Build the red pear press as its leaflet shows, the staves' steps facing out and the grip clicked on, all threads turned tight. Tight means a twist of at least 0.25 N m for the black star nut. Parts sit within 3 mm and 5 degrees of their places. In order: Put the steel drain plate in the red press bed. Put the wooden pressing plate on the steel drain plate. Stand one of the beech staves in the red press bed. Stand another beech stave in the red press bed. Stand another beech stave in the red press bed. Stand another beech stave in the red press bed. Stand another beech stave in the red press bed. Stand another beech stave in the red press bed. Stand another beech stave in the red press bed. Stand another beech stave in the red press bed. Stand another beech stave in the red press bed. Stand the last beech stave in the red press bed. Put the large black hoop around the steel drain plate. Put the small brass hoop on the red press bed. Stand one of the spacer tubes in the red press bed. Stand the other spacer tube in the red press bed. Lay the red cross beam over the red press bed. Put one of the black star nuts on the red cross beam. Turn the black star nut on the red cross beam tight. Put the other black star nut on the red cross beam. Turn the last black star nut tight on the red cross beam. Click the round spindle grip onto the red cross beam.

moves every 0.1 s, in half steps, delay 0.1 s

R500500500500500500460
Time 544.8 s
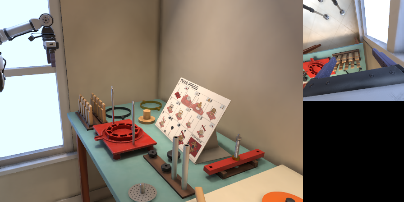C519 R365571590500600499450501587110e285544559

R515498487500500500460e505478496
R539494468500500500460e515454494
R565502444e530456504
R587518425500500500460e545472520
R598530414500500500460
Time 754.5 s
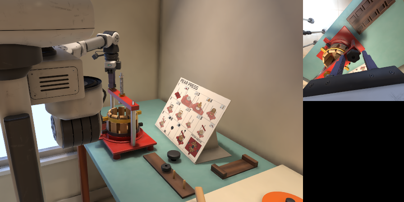C519 R453590553500600500491500600052e419541469

R498500499501396498460
R500500500499476498500
R500500500498562501500
R500500500499608502460
R500502500501618502500
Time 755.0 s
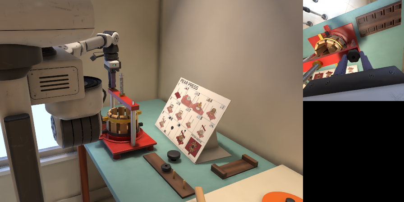C519 R453590553500600500480500598037e419541469

R500502500501618502500
R500502500501618502500
R500502500501618502500
R500502500501618502500
R500502500501618504500
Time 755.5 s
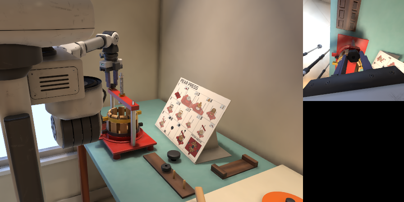C519 R453590553501600500569499572037e419543469

R500502500501618504500
R500502500499616504500
R500502500499616504500
R500502500499618504500
R500502500499618504500
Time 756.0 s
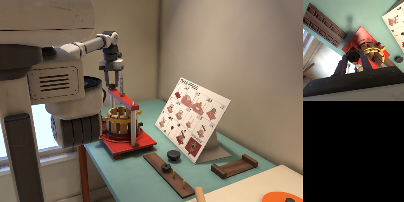C519 R453590553502600500597498476037e418545469

R500502500502618506500
R500502500502618506500
R500500500501618504500
R500500500501618504500
R500500500503618503500
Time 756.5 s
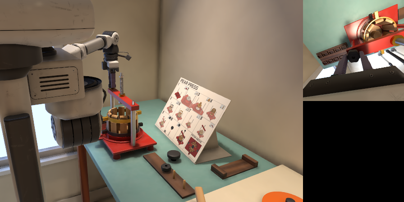C519 R453590553501600499526499403037e419546470

R500500500502618501500
R500500500502618501500
R500500500501616502500
R500500500501616502500
R500500500501618502500
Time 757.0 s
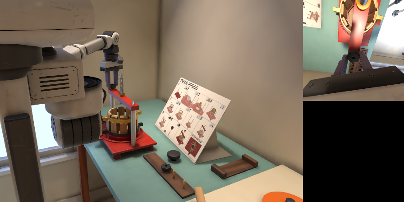C519 R453590553500600500429500430037e418547470

R500500500501618502500
R500500500501612502515
R500500500501578502500
R501500502501540502500
R501500502501516502500
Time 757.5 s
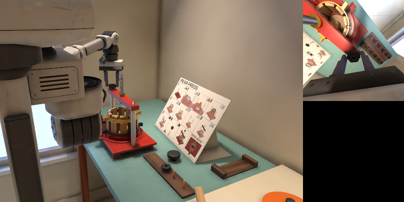C519 R453590553501600500401501510050e418548470

R500500500
hold
hold
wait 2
R500500500500452500500
R500500500500406500500
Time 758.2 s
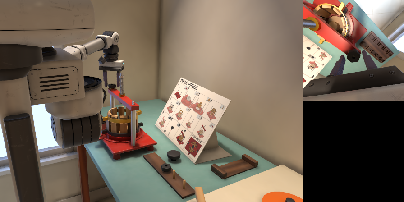C519 R453590553500600500401500515052e418548470

R500500500501384498500
R500500500501384498500
R498500501499382498500
R500500500499382498500
R500502500501384498500
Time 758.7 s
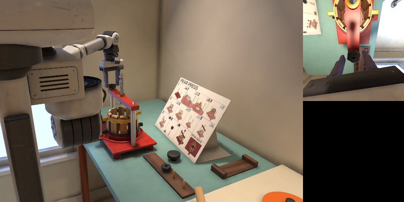C519 R453590553500600500431500427052e418547470

R500500500501384498500
R500500500499382498500
R500500500499382498500
R500500500500384500500
R500500500502384499500
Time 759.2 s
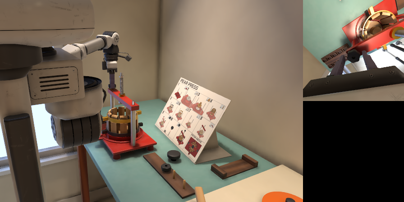C519 R453590553500600500530500405052e418546470

R500500500501384498500
R500500500501382498500
R498500501499382498500
R500500500499384498500e499504498
R500500500501384498500
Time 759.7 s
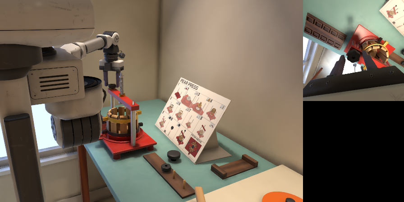C519 R453590553500600500598500479052e419544470

R500500500501382498500
R500500500499382498500
R500500500499384498500
R500500500500384500500
R500498500500382500500
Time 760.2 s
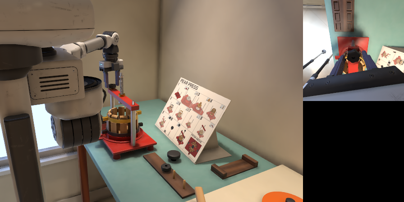C519 R453590553501600500567500575052e419544469

R500498500501382498500
R500500500501384498460
R500502500499384498460
R500500500499398498460
R500500500500476500500
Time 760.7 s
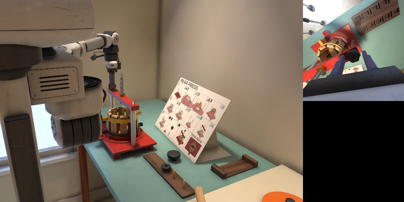C519 R453590553500600500468500595052e419541469

R500500500501562502460
R500500500501606502490
R500500500501616502490
R500500500501616502490
R500500500501616502500
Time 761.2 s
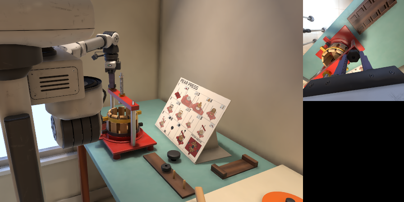C519 R453590553500600500509500600037e419542469

R500500500499616502500
R500500500499616502500
R500500500499616502500
R500500500499616504500
R500500500501616504500
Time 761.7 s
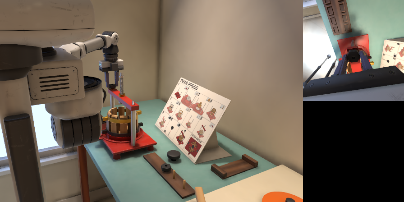C519 R453590553501600500591499542037e418544469

R500500500501616504500
R500500500501616504500
R500500500501616504500
R500500500502616506500
R500500500504616505500
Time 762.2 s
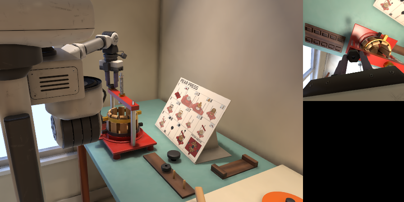C519 R453590553502600499582498443037e418546470

R500500500503618503500
R500500500503618503500
R500500500503616503500
R500500500502608501500
R500500500502570501500
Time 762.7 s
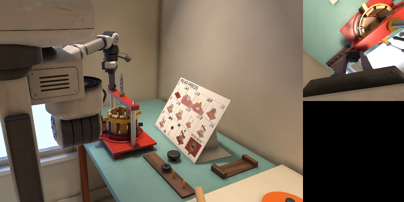C519 R453590553500600499482500402036e419547470

hold
R500500500502508499500
hold
hold
R500500500500504500515
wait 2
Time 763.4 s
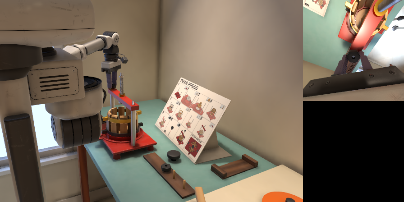C519 R453590553500600500463500407036e418547470

hold
hold
R500500500500502500500
hold
hold
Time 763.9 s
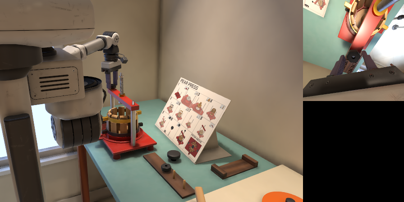C519 R453590553500600500461500408051e418547470

R521476492500490500506
R546456480500478500500
R583456462500462500500
R609476444500448500500
R619502430499440498500
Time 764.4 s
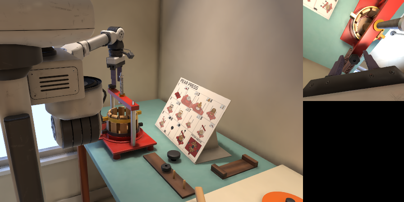C519 R462584549500600500475500403057e420544470

R615522423499436498500
R605542418499436498500
R600554413499436498500
R589562406499436498500
R581566400499436498500
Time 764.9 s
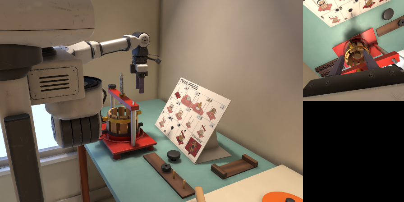C519 R491590528500600501531501405057e421543470

R570566395499436498500
R562568389499436498500
R552570385499436496500
R545570381499438496500e504514505
R534568380499440498500
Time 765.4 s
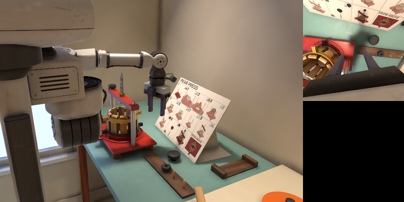C519 R508607500500600501578501437057e422544471

R527570376498440499500
R518570376498442499500
R511568380499446498500
R505568401500456500500
R500564429498468501500
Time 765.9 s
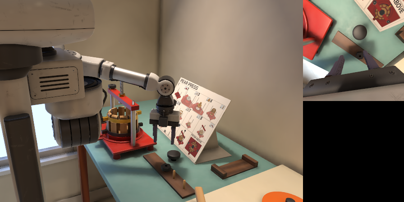C519 R515625468500600501599500484057e426546473

R500544463498482499500
R500522485
R499508496
R500504500
hold
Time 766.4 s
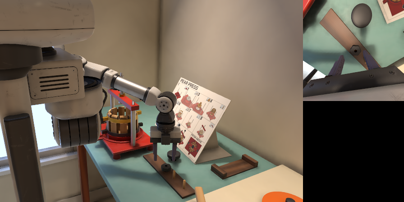C519 R515635458501600500600499499057e429550475

hold
hold
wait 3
R508518500
R515536500501500502500
R513548501
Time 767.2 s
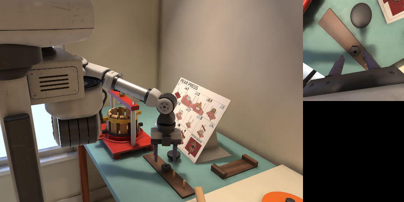C519 R516637458500600500600500499057e429551475

R504548501
R500532500
hold
hold
R500498500500500500460
R500498500500500500460
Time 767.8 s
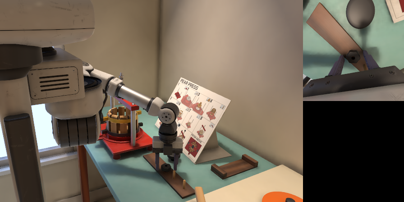C519 R517645458500600500600500499057e433556477

R500500500500500500460
R500500500500500500460
R500500500500500500463
hold
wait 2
R493468510500488500500
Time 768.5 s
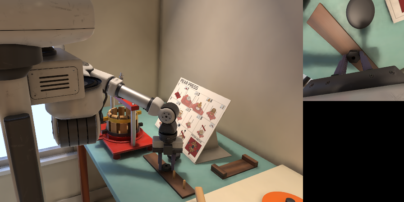C519 R517645458500600500600500499036e433556477

R482432524500472500500e465468485
R468400540500452500500
R459388553499438498500
R456382563500428500500
R452380566500424500500
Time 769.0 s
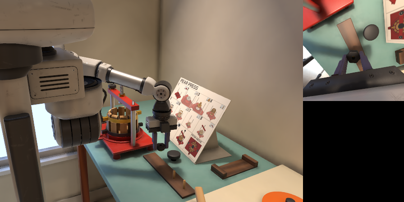C519 R510624468500600500593499536036e423546472

R453380568500422500500e450464462
R451382568500422500500e455478467
R450386571500420500500e464490475
R448390573500418500500e474482476
R451416568500420500500e483476478
